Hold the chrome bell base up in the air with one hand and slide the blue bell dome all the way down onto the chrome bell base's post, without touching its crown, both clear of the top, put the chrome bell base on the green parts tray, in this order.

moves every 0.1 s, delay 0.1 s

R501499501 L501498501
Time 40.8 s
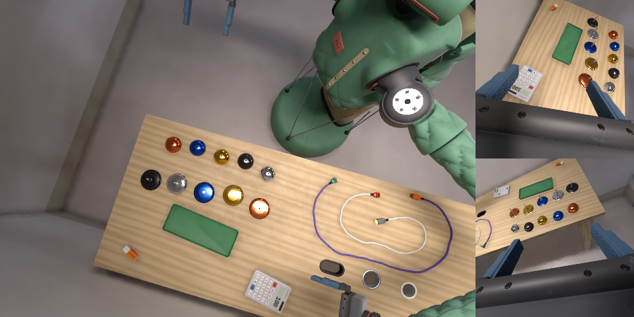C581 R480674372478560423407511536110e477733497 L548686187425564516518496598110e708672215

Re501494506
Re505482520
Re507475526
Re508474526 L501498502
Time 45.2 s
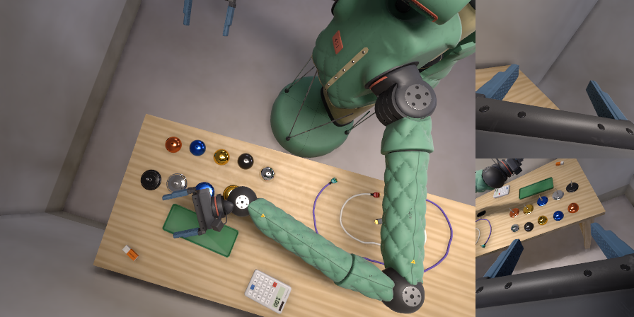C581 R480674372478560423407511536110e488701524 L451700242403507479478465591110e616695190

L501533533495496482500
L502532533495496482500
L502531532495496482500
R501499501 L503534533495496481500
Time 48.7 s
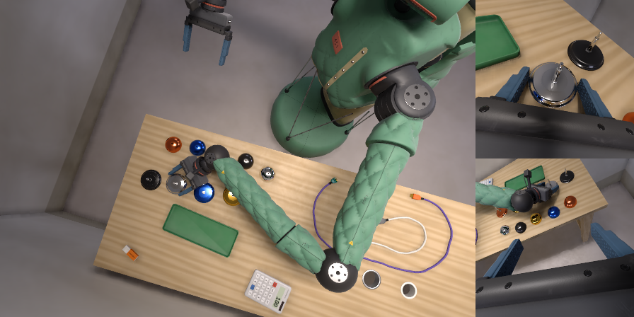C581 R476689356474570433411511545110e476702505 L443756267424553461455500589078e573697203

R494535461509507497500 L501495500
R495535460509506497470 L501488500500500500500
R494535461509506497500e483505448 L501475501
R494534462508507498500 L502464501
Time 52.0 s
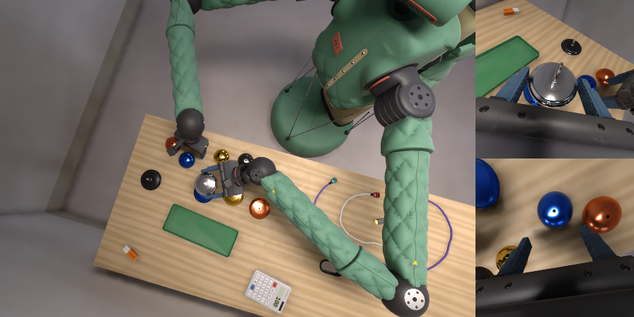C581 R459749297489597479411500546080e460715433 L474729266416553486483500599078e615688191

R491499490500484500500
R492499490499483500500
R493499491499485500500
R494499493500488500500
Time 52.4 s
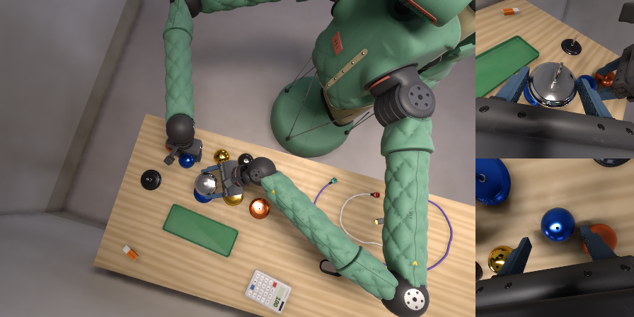C581 R455749293494597477403500525080e460715431 L474729266416553486483500599078e615688191

R496498495500492500500
R497498498499495501500
R499498500
R501499501500499500500
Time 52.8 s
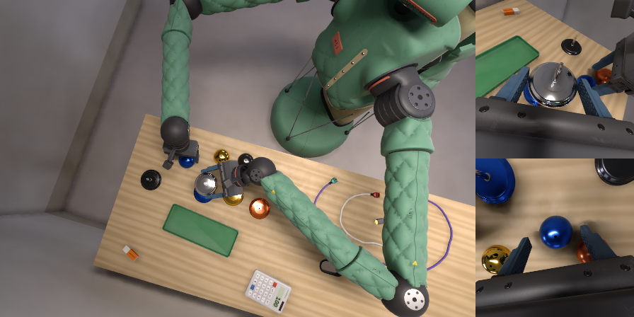C581 R453749291496597476401500515080e460714429 L474729266416553486483500599078e615688191

hold
hold
R500502501
R500507501
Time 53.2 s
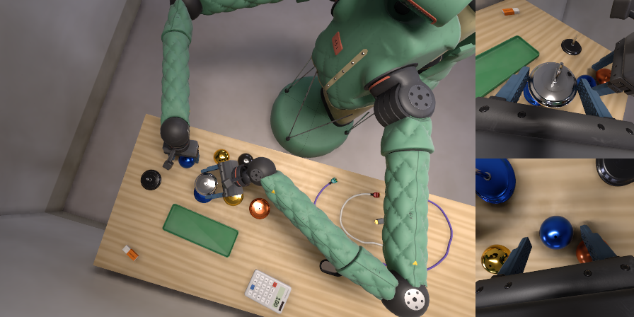C581 R454750290497597476401500514080e460714429 L474729266416553486483500599078e615688191

R500513500
R500515500
R501512501
R501508501
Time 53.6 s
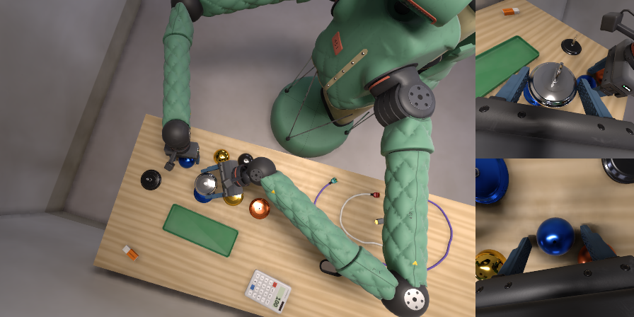C581 R453756290497597476401500514080e461718429 L474729266416553486483500599078e615688191

R501504501
hold
R501500501500500500460
R501500501500500500460
R501500501500500500460
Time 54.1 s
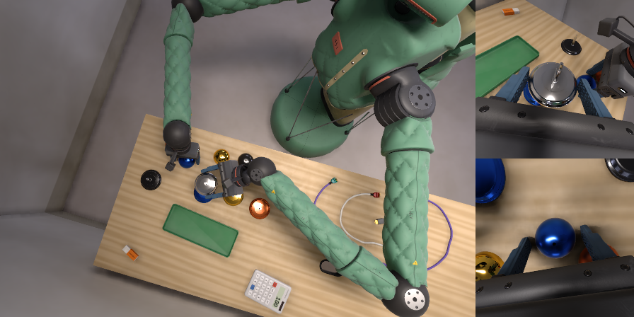C581 R453757290496597476401500514080e461718429 L474729266416553486483500599078e615688191

R501500501500500500460
R500500501500500500490
R500500501500500500490
R500500501500500500490
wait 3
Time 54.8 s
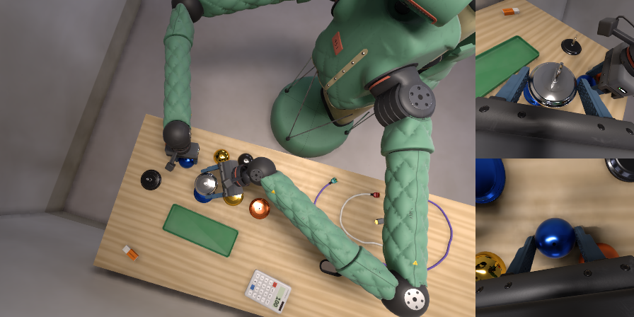C581 R453757290497597476401500514062e461718429 L474729266416553486483500599078e615688191

R501499502
R501494502
R501486501
R501470501
R501458501
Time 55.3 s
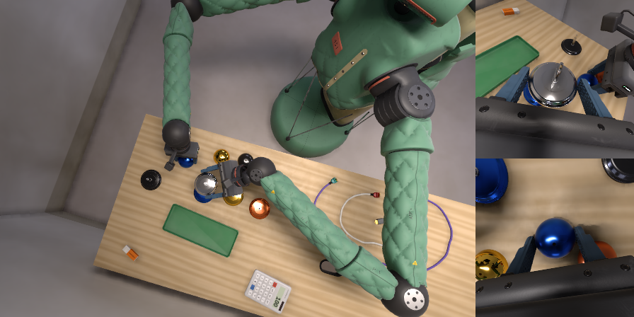C581 R453754290497597476401500514062e460717429 L474729266416553486483500599078e615688191

R501448500
R504446499500498500500
R508444494500493500500
R512451490500488500500
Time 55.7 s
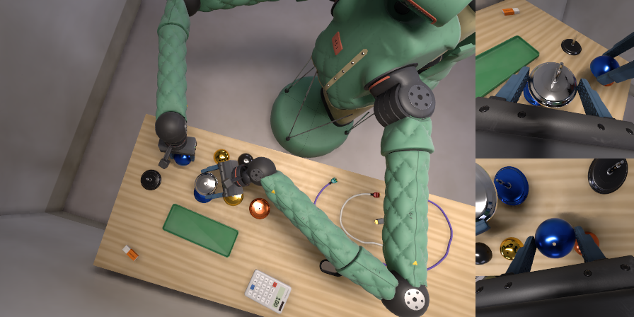C581 R455729289498597476400500509062e459704425 L474729266416553486483500599078e615688191

R516461486500484500500
R519472484500482500500
R520480484500481500500
R520485484499481500500
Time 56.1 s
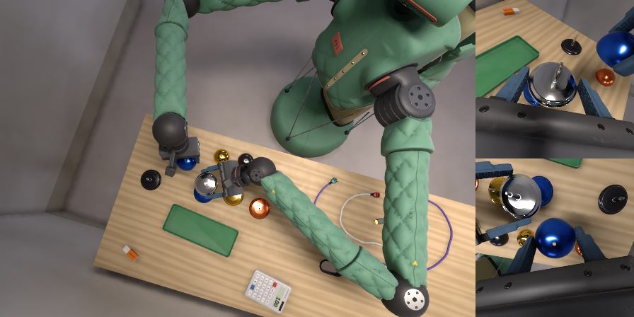C581 R461717283503597476401500487062e460698419 L474729266416553486483500599078e615688191

R521488483499481500500
R522489481500482500500
R521495476500486500500
R521500472500490500500
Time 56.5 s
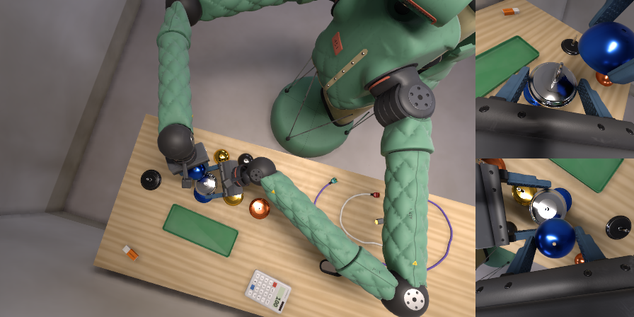C581 R471713273510597478409500459062e463695406 L474729266416553486483500599078e615688191

R515502477500495500500
R510502486
R504500495
hold
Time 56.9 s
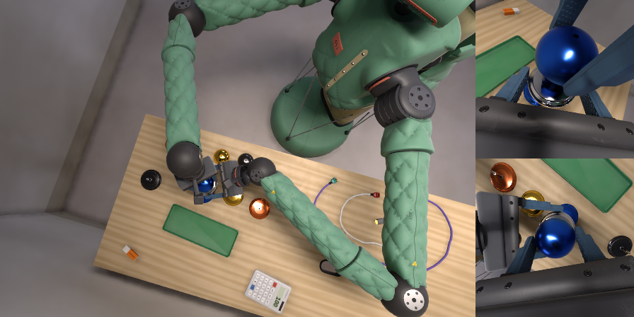C581 R476715265511597479411500455062e465695399 L474729266416553486483500599078e614688191

L500498502
hold
R501499501
R501503501
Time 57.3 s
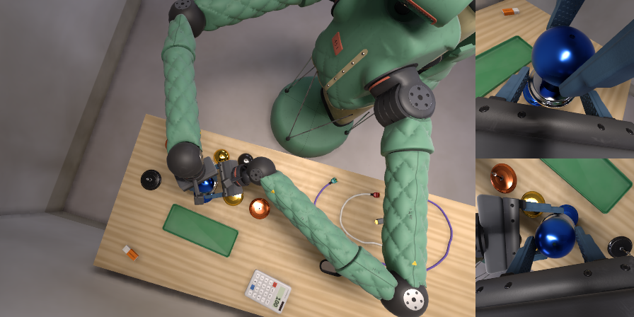C581 R476715265511597479411500455062e465695398 L474729266416553486483500599078e614688191

R500508502 L501498501
R499512502
R500513502
R501512501
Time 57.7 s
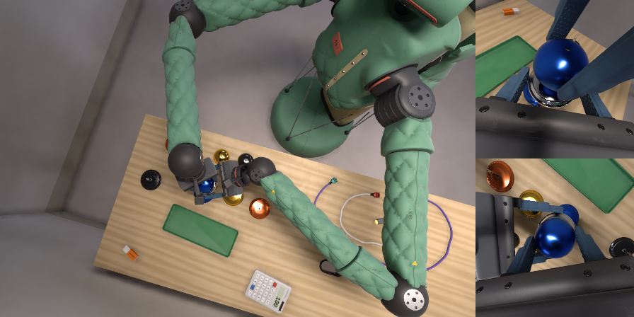C581 R476719265511597479411500455062e465697399 L474729266416553486483500599078e614688191

R501508501
R500504501
hold
hold
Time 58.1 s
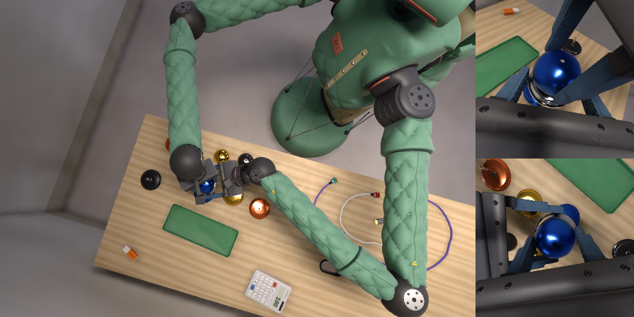C581 R475723265511597479411500455062e464700399 L474729266416553486483500599078e614688191

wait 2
R501499502
R502500502
R501501501
R501501501
R501500501
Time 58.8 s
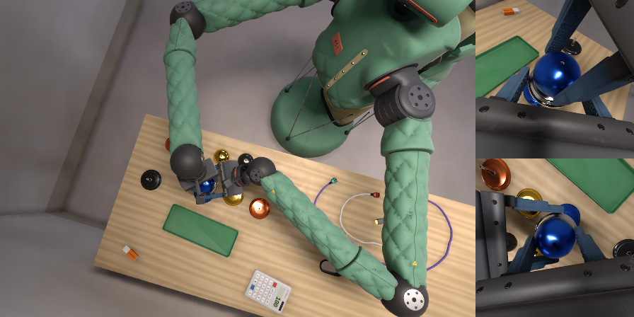C581 R476724265511597479411500455062e464700400 L474729266416553486483500599078e614688191

R501500501
hold
hold
hold
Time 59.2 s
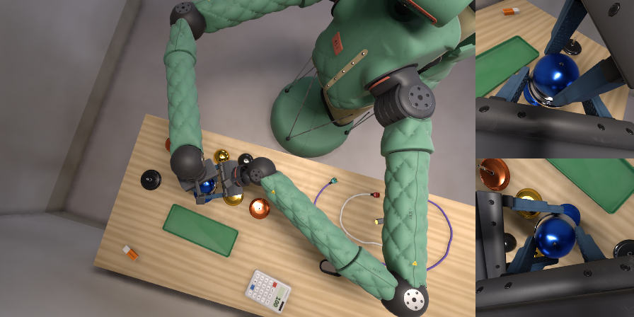C581 R476724265511597479411500455062e464700400 L474729266416553486483500599078e614688191

R501500502
R501501502
R501502501
R501503501
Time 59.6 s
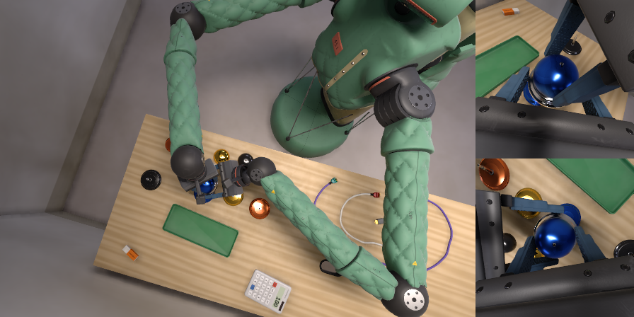C581 R476725265511597479411500455062e464701400 L474729266416553486483500599078e614688191

R501503501
R501501501
hold
hold
R501499501500500500510
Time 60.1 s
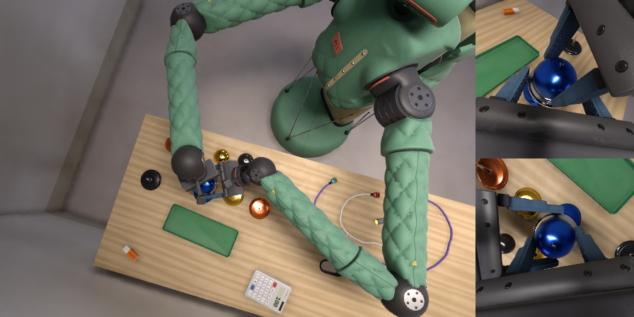C581 R476727265511597479411500455062e464702400 L474729266416553486483500599078e614688191

R501500501500500500508
hold
R500498502
hold
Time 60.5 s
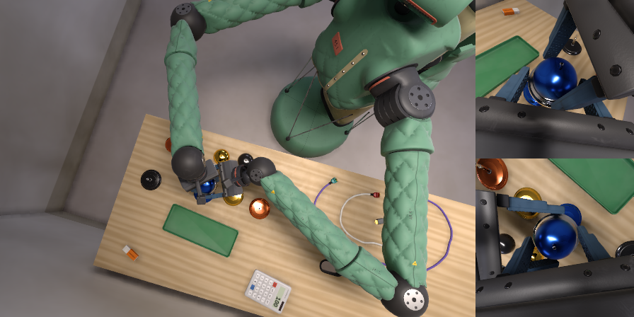C581 R476727265511597479411500455070e464702400 L474729266416553486483500599078e614688191

hold
R501496501
R501491501
R501481501
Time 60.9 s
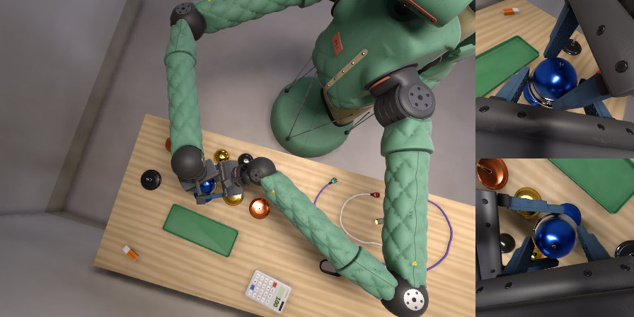C581 R476725265511597479411500455070e464701400 L474729266416553486483500599078e614688191

R501471501
R498465507499500500500
R493464516497500499500
R488470528496500498500 L500498500500499500500
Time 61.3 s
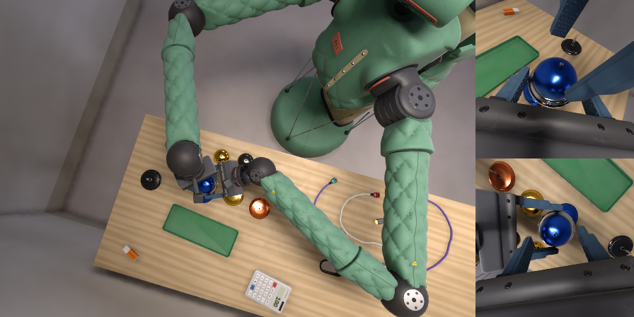C581 R474712268512597477411500455070e464695402 L474729266416553486483500599078e614688191

R482478538495500497500 L499498496500497500500
R479485543494500497500 L498499488499493500500
R479487544494500497500 L496500478499489500500
R482488540495500497540 L495500472500486500500
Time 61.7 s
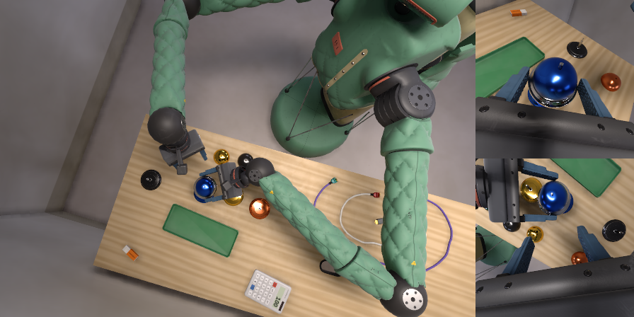C581 R467706283515594470411500455070e460696416 L473729262418553480476500597078e614688191

R484489535496500497500 L495500466500483500500
R488491527497500498500 L495500463500482501500e488499503
R492493518497500499500 L495500463500481501500
R496496511 L495499463499481500500
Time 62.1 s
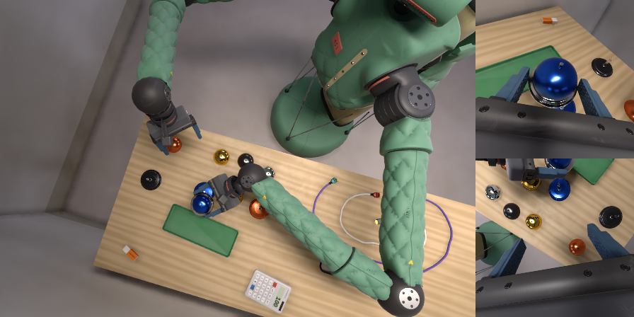C581 R460702296518592464411500455109e459699431 L471730246425553460453499588078e612688191

L494500464499481499500
R501499502 L495503465500481500500
L496506465500482500500
L496513472499485500500
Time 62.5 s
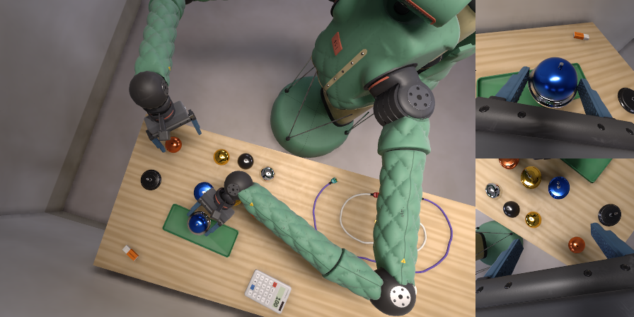C581 R459702298518591464411500455110e459700434 L468732230439553441430500572078e607688192

R501498501 L498523483499490500500
L500531493499495500500e486510503
L500531498
L501527501
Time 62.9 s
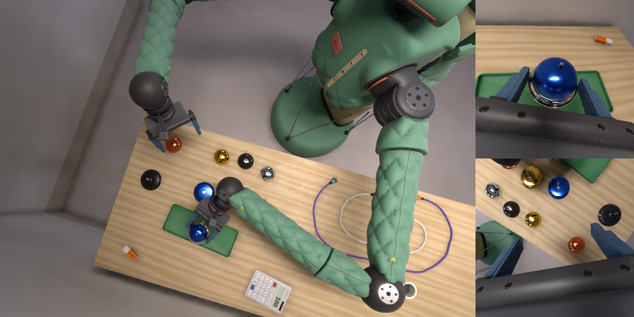C581 R459701297518591464411500455110e458700434 L467743223447553433422500562078e602691193

L501520502
L501510502
hold
L501498501
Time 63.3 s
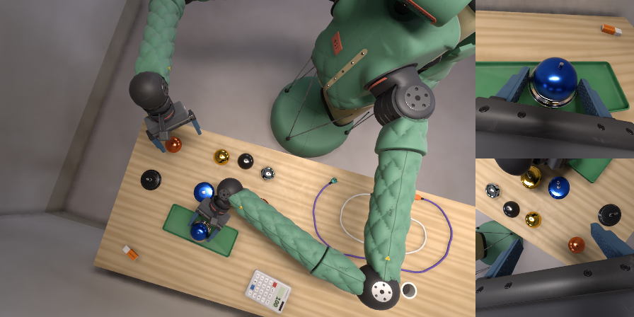C581 R459702297518591464411500455110e458699434 L467751223447553434422500562078e601695193

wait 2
L500501501
L500504502
L500505502
L501505501
